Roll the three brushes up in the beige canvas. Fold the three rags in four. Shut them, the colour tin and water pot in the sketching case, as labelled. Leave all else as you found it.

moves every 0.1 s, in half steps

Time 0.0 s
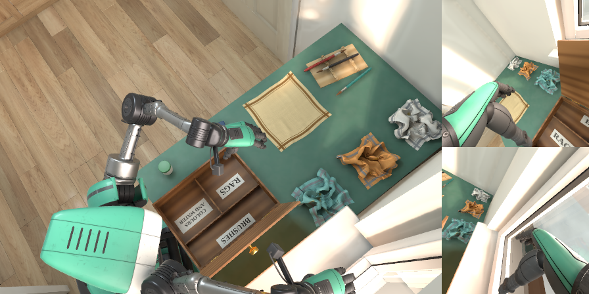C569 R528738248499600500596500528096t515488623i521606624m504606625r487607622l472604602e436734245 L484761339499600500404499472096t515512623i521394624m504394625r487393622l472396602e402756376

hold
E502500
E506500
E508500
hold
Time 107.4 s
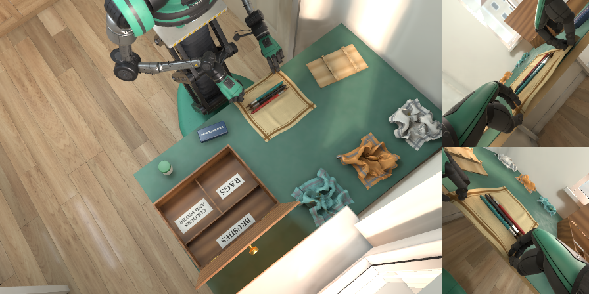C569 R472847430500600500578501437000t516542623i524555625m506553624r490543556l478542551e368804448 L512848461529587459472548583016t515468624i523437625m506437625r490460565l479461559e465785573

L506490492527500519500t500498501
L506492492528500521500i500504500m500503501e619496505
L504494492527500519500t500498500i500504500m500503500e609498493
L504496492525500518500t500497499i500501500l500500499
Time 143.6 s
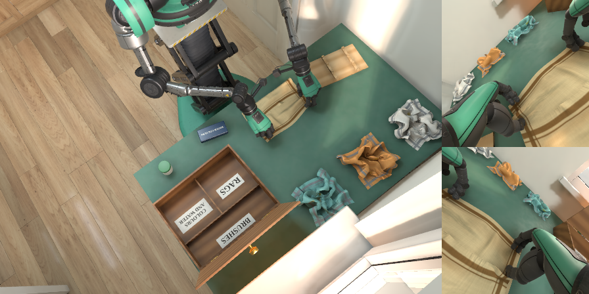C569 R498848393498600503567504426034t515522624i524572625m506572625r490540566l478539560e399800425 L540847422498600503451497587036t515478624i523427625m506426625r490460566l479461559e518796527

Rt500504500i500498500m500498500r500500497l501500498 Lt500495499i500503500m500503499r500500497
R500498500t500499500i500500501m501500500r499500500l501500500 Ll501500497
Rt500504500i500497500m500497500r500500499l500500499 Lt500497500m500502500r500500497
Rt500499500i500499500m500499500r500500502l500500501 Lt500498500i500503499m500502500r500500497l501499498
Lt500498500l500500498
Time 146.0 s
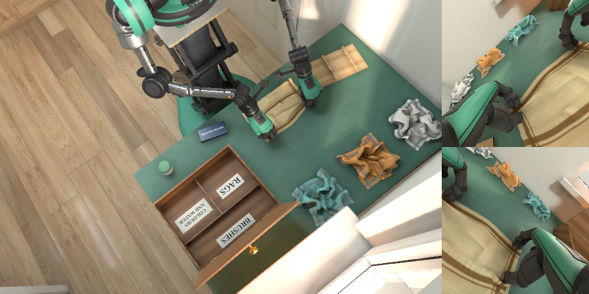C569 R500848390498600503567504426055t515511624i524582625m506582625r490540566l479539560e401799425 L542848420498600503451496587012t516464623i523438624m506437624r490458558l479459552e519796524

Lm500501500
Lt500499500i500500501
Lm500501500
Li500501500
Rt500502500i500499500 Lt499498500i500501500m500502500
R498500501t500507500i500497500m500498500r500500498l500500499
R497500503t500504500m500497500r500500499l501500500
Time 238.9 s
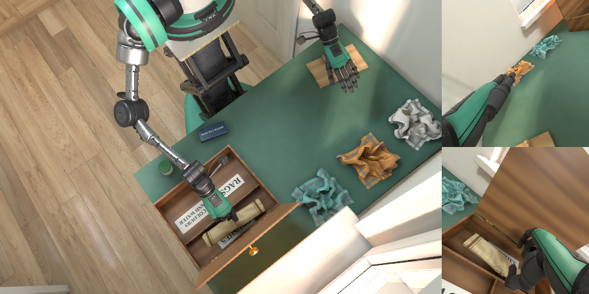C569 R464819305505600493561491422023t517520607i517573608m506544574r490540566l478539560e385780385 L565818430506599487457514589029t556396574i527357597m504346602r482355597l460377585e525792536

Re494522492 Le512524498
R500494500e495522491 Le513524497
Re495526491 L500496500e515528496
Re495530488 Le516532494
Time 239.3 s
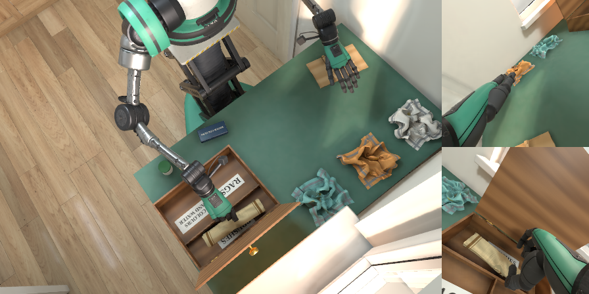C569 R464819305505600493561491422023t517520607i517573608m506544574r490540566l478539560e384785383 L565818430506599487457514589029t556396574i527357597m504346602r482355597l460377585e528797535

Re497532487 Le518534493
Re497534487 Le519536492
Re498534486 Le521536490
Re498534486 L500496500e521536490
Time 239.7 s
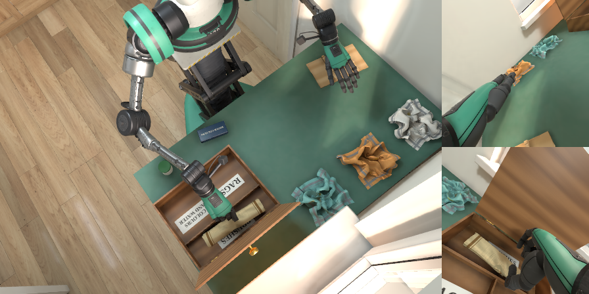C569 R464819305505600493561491422023t517520607i517573608m506544574r490540566l478539560e384792381 L565818430506599487457514589029t556396574i527357597m504346602r482355597l460377585e531805534

Re498532486 Le522534489
Re500534484 Le522534489
Re500534484 Le524534488
Re500534484 Le524534488
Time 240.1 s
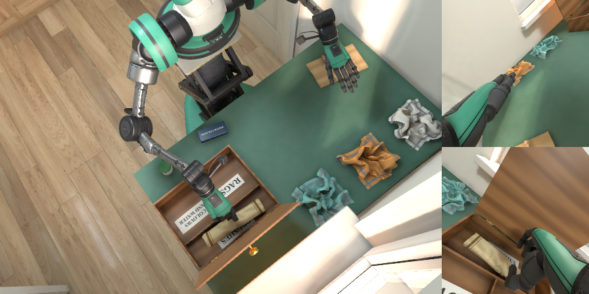C569 R464819305505600493561491422023t517520607i517573608m506544574r490540566l478539560e384799378 L565818430506599487457514589029t556396574i527357597m504346602r482355597l460377585e536812532

R500498500e502534483 L499500498e525534487
R498500501e503532485 Le523532486
Re503526487 Le519526489
R500498500e501520489 L500498500e516518492
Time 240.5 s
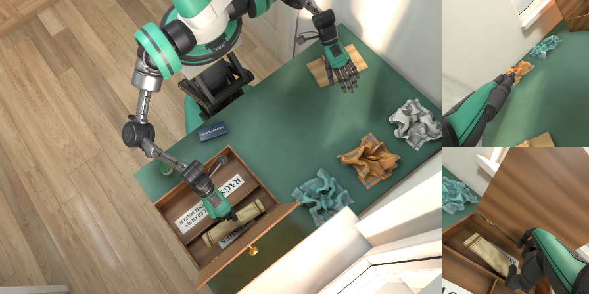C569 R464819305505600493561491422023t517520607i517573608m506544574r490540566l478539560e384806374 L565818430506599487457514589029t556396574i527357597m504346602r482355597l460377585e540818529

R500502500e501516492 Le512514493
Re501512494 L500502500
hold
hold
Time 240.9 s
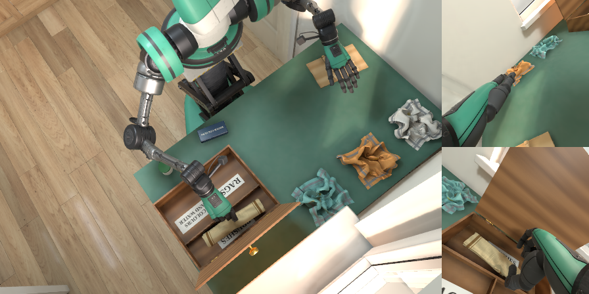C569 R464819305505600493561491422023t517520607i517573608m506544574r490540566l478539560e384808373 L565818430506599487457514589029t556396574i527357597m504346602r482355597l460377585e542821528

hold
hold
hold
hold
Lt504502502i500502503m500501501
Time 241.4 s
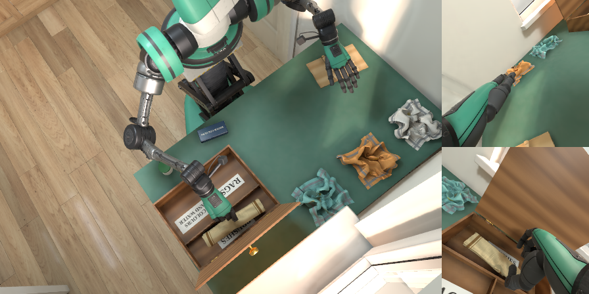C569 R464819305505600493561491422023t517520607i517573608m506544574r490540566l478539560e384808373 L565818430506599487457514589029t556396574i527357597m504346602r482355597l460377585e542820528

Lt520521513i499510511m501508507r500509509l500502503
Lt520550532i498519518m501523517r502553523l503524517
Lt497578545i498527521m502536520r506594502l512566512
Lt453592539i498527517m501536515r507591462l517579482
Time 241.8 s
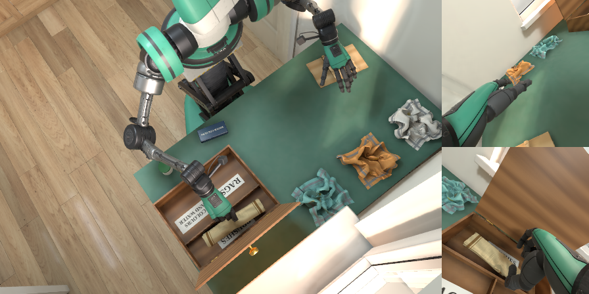C569 R464819305505600493561491422023t517520607i517573608m506544574r490540566l478539560e384808373 L565818430506599487457514589053t576439603i525374614m505368618r485408620l465404602e542820528

Lt442572521m501525508r506553450l513558461
Lt459540504i499510504m500512502l509521462
Lt484518497i500504502
Lt491507498r500500495l502499494
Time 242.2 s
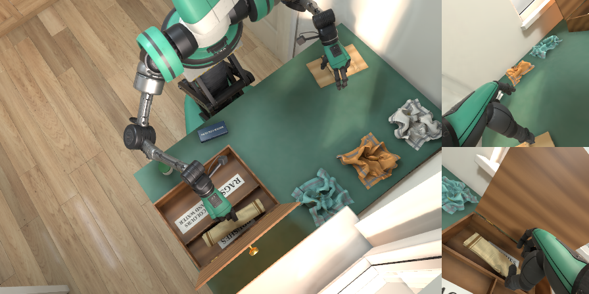C569 R464819305505600493561491422023t517520607i517573608m506544574r490540566l478539560e384808373 L565818430506599487457514589096t522508625i524393624m506393625r490460571l478462563e542820528

Rt500500501i500502502m500500501 Ll501499498
Rt501495509i500509511m499501513
Rt501484516i501521517m498512534
Rt498474515i505527513m499543547
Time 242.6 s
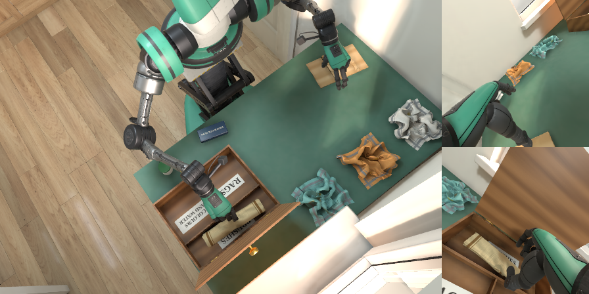C569 R464819305505600493561491422029t517518612i516579615m506544582r490540566l478539560e384808373 L565818430506599487457514589096t515513623i524394624m506393625r490460567l479461560e542820528

Rt500474508i506519506m501554537
Ri506508501m502549517
Rt499493499i503503500m502527502
Rt498497499i502503499m500512499
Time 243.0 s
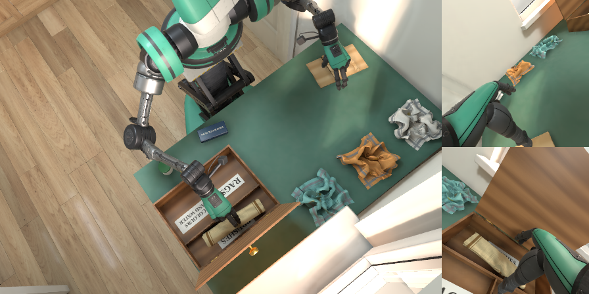C569 R464819305505600493561491422096t517489624i523603625m506602626r490540566l478539560e384808373 L565818430506599487457514589096t515513623i524394624m506393625r490460567l479461560e542820528

hold
Rm500502500
hold
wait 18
R510494518t500502501i500501500m500498501 L493500480500506500500t500498500i500501500m500502500
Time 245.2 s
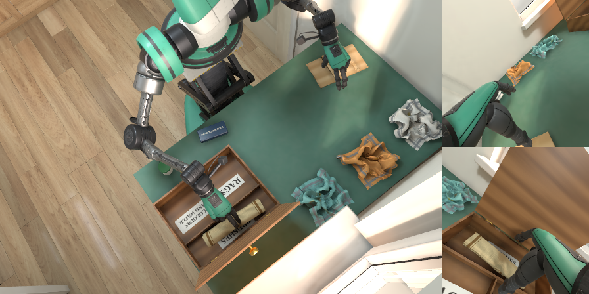C569 R464819305505600493561491422096t515487623i524604625m506607625r490540566l478539560e384808373 L565818430506599487457514589096t515513623i524394624m506393625r490460567l479461560e542820528

R521490535t500503501i500499500m500497500 L489500459500510500500t500497501i500503501m500503500
R527488542m500497500 L488500448500514500500t500494502i500504502r500499499
R529490541500502500500t500502501i500498501 L488500448500514500500t500497501m500503500
R531488540t500503501i500497501m500499500 L486500446500514500500t500496501i500504501
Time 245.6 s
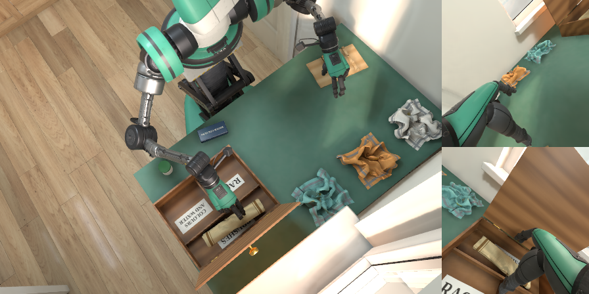C569 R469817313505600493561491421096t515490624i524603625m506604625r490540566l478539560e386809373 L563818421505599488465513593095t515508624i524398626m506397625r490460566l479461560e548818521

R531490540t500508502i500495501m500496500r500500499l500501499 L486502446497514500500t500492502i500504501m500504501r500500498l500500498
R531490540t500502500i500499500m500499500r500500501l501500500 L488502448497514500500t500499500i500499499m500502500r500501500l500501500
R532492538t500508502i500498501m500496501r500500499l501500499 L488502448498514501500t500495501m500504500r500500499l500500499
R534492537t500498499i500500499m500498500r500500501l500500501 L488502448500514500500t500503499i500494498m500501500r500500501l500500501
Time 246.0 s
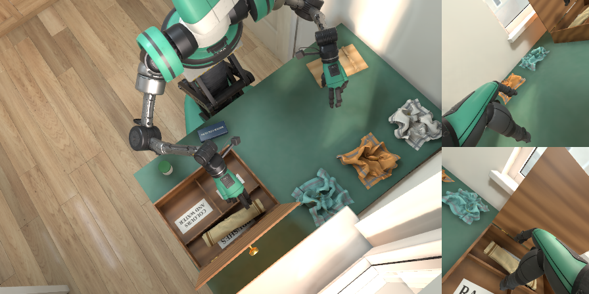C569 R476815321505600493561491421090t515495625i524600626m506601625r490540566l479539559e390810373 L560819410503599487474514596086t515504625i524404627m506400625r490460565l479461559e552818512

R534494537t500503500i500498500m500497500r500501500l500501500 L488504448500514500500t500500499i500497498m500503500
R535494536t500511501i500495501m500494500r500501498l500501498 L488506448500512500500i500497498
R537494534502502499500t500501500i500499500m500496500r500500501l501500500 L488506448498512501500t500498499i500497498m500504500
R538494533t500501500m500498500r500499500l500499500 L490506448497514500500
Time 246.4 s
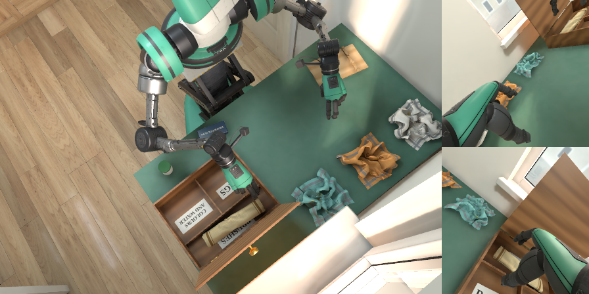C569 R483814328505600493560491421077t515503626i524596627m506595626r490541565l479540558e396811372 L557820399502599487483513598084t515503624i523405627m506403625r490460566l478461560e553818502

R540498532t500505500i500497500m500496500r500500499l500500499 L490506448497514500500t500497500i501499498m500503500
R541500531t500499499i500499499m500499500r500500501l500500501 L490508448500514500500t500497501i501495499
R542500528t500499499i500498499m500498500r500500501l500500501 L490508448500514500500t500489501i500498499m500505500r500500498l501500498
R543502527t500497499i500499499m500499500 L490508448500514500500t500498500i500498499m500502500r499500500l501500500
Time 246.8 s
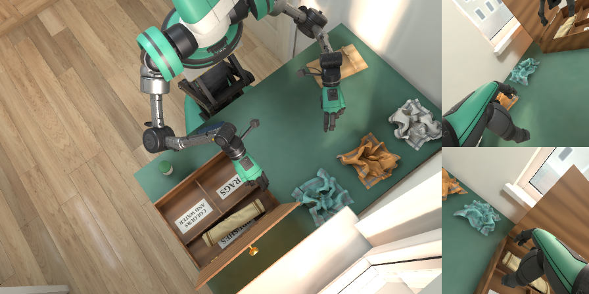C569 R491814334506600493560491420077t515502625i524594626m506593626r490540566l479539559e403812372 L555822388501599487494513599080t515499625i524401626m506407625r490460566l479461559e553818492

R546504524t500502500m500497500 L489508447497512500500t500499499i500505499m500503500
R545508520t500513500i500494501m500492499r500500498l500500498 L490510448497512500500t500501500i500503500r500500501l500500501
R545510517500502500500t500503500i500496500m500497500r500501500l501500500 L492512450500514500500t500492500m500506499r500500499l500500499
R546512514t500503500i500496500m500498500r500500499 L492512450500514500500t500498500i500501500m500502500r501500500l500500501
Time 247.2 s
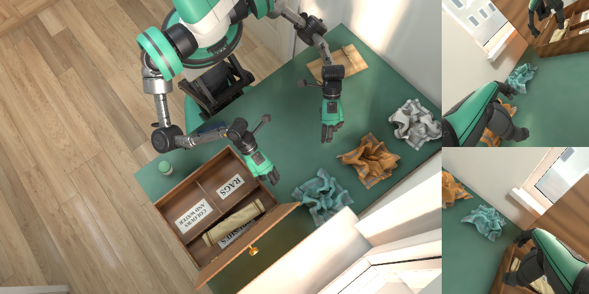C569 R500815338505600493560491420067t515508625i524591626m506588625r490540565l478539559e411813372 L553823379500599486502514599074t515497625i524405626m506409625r490460566l479461559e551818482

R547516510t500507500i500493500m500495500r500500497l500501498 L490512448500514500500t500499499i500506499m501502500l500500501
R545518504t500497500i500501500m500499500r500500501l500500501 L492512450497514500500t500499500i500499500m500502501r500500501l500500501
R545522501t500502500i500498500m500497500r500500501l500499500 L493514448497514500500t500490500i500501501m500507500r500500498l500500498
R543524495t500497499m500501500l500500501 L493516448500512500500t500499500i500503500m500502500r499500500l500500499
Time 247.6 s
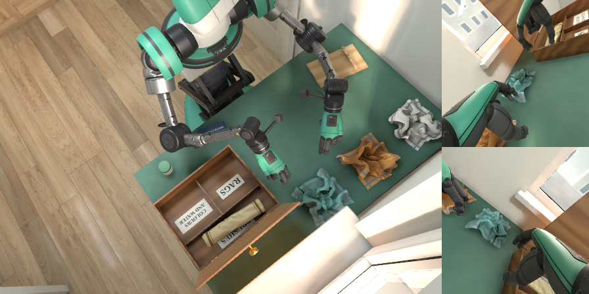C569 R510820339505600493559492420063t515508625i524587626m506586625r490540565l479539559e419813373 L551827367498599486513514598066t515491625i524406626m506414625r490460566l479461560e549816473

R540526492t500499499m500499500 L493516448500512500500t500499500i500506499m500501500
R537528488t500500499m500498500 L495516450500514500500t500503500i500507499l500500501
R534530487t500507500i500495500m500495500r500500499l500500499 L494516453499514498500t500496500i500496500m500502500
R521520490499502498500t500503500i500499500m500499500r500500501l500500501 L496508470t500491499i500498500m500505499r500499498l501500498
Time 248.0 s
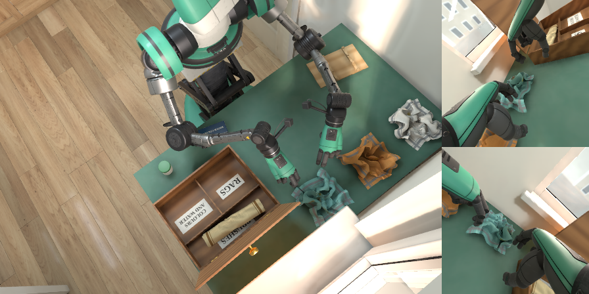C569 R518826337505600493559492420059t515510624i524585626m506583625r490540566l478539559e424813375 L550830356497599487523513596061t515490625i524412626m506416625r490460566l478461559e547813463

Rt500499500m500501500 Lt500501500i500501500m500501500r500500501l501500500
Rt500497500i500501500r500500501 Li500506500m500498500
R498498501500500500500 Li500505500
hold
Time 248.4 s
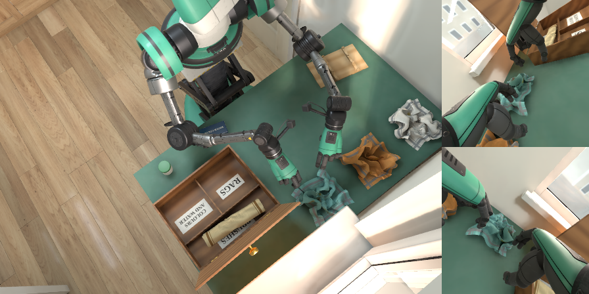C569 R519827337506600493559491419059t515510624i524584626m506584625r490540566l478539560e425813375 L549830355497599486524514596060t515490624i524415626m506416625r490460566l479461559e546812462

L502502499t500499500m500502500
L499506493496492501500t500498500m500501500
L495512488490484501500t500491500i500503500m500504500r500500498l500500499
L493516485488480502500t500497500i500504500r500500499l500500501
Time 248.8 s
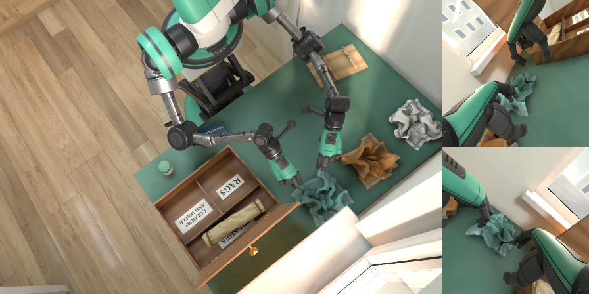C569 R519827337506600493559491419059t515510624i524584626m506584625r490540566l478539560e425813375 L549831354497599484520516597058t515489625i524416626m506417625r490460566l479461559e545814463

L493518485489480499500t500496500i500504500m500505500l500500501
L494518484489480499500i500504500r500500501l500500501
L494518484489480499500t500494500i500502500r500499500l500500499
L494516484487480500500t500499500i500502500m500502500r500500501l500500499
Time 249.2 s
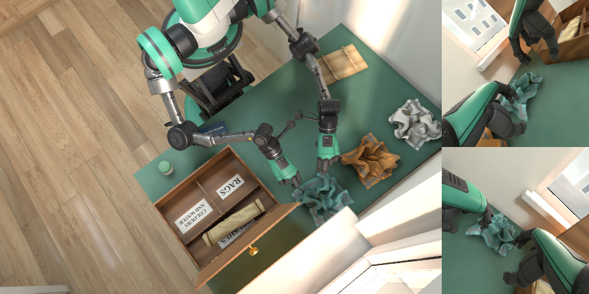C569 R519827337506600493559491419059t515510624i524584626m506584625r490540566l478539560e425813375 L548835349500597475504525597047t515484625i523421626m506422625r490460566l478461560e542819465

L494518487487480500500t500496500i500505500m500504500
L494518487489480499500m500504500l501500500
L494516484489480499500t500497500i500502500m500501500
L494518484489480499500t501487498i500505499m500506499r500499498l501500499
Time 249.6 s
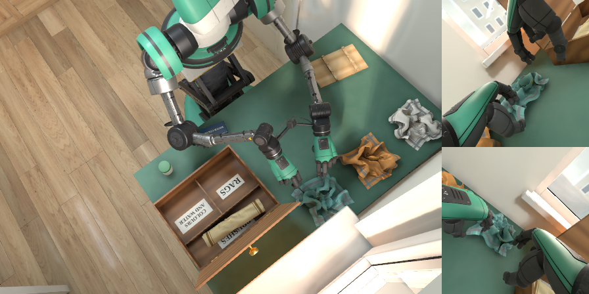C569 R519827337506600493559491419059t515510624i524584626m506584625r490540566l478539560e425813375 L547839346504594468491533594040t515480625i523425626m506426625r490460566l479461559e538823466

L496518485490480501500t500499500i500501500m500501500r500500499l500500501
L495516488493488501500t500491498i500507499m500505499r500500498l500500499
L499516493t499504500i500501500m500500501r500500501l500500501
L501516494t499503500
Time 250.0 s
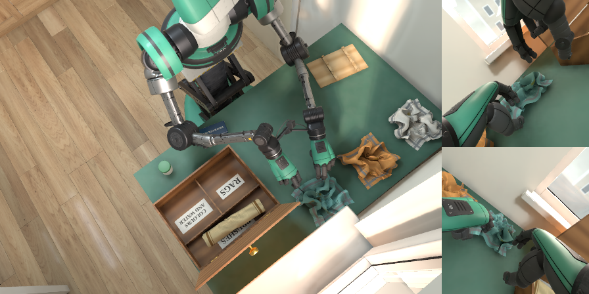C569 R519827337506600493559491419059t515510624i524584626m506584625r490540566l478539560e425813375 L547842343507593463482537591028t515473623i523430625m506430625r490460565l479461559e534826466

L501516494
L501514494
L501512494e504496499
Le507494499
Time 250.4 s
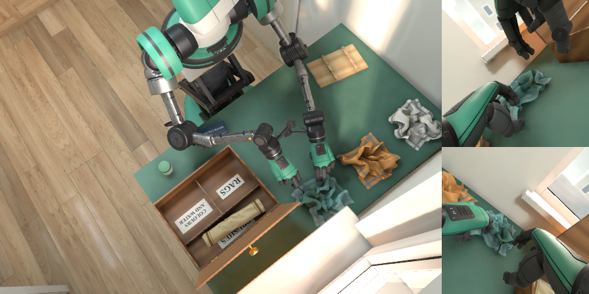C569 R519827337506600493559491419059t515510624i524584626m506584625r490540566l478539560e425813375 L547845342507593463482538591034t514478624i523429625m506429626r490460566l479461560e534826465

hold
Lt501500501
hold
hold
hold
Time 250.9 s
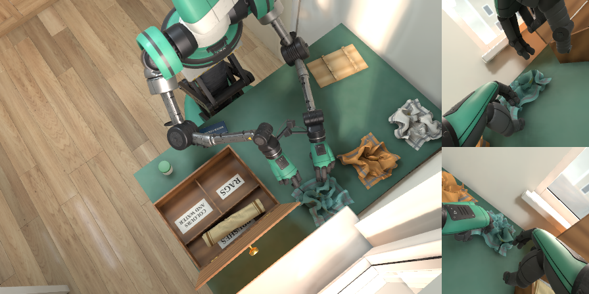C569 R519826337506600493559491419059t515510624i524584626m506584625r490540566l478539560e425813375 L547845342507593463482537591034t515477625i523429625m506429626r490460566l479461560e534825465

L505504493
L510502487
L511502485
L511502488e512488493
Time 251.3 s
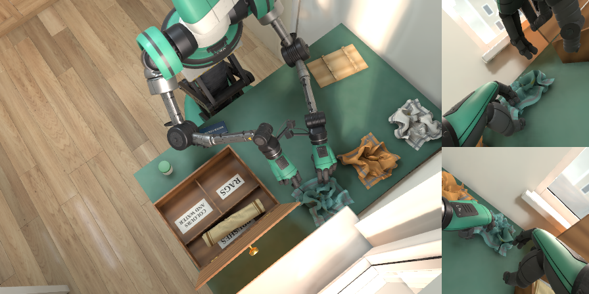C569 R519827337506600493559491419059t515510624i524584626m506584625r490540566l478539560e425813375 L548845340507593463482537591034t516478625i523429625m506429626r490460566l479461560e535824463

L511502491e516486494
L512502493t499500500e515484496
L511502491e508488494
L511502491e505492493
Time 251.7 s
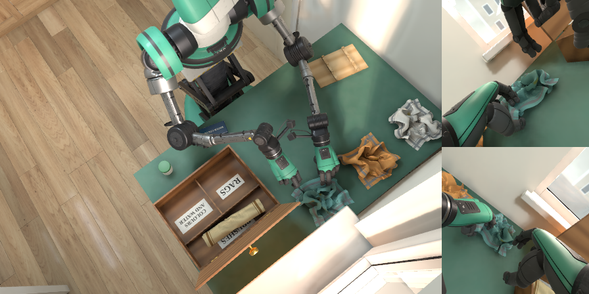C569 R519826337506600493559491419059t515510624i524584626m506584625r490540566l478539560e425813375 L550845338507593463482537591034t516478625i523429625m506429626r490460566l479461560e537821462

L505502493t498500499e501496494
Le499498498
hold
Lt498501500
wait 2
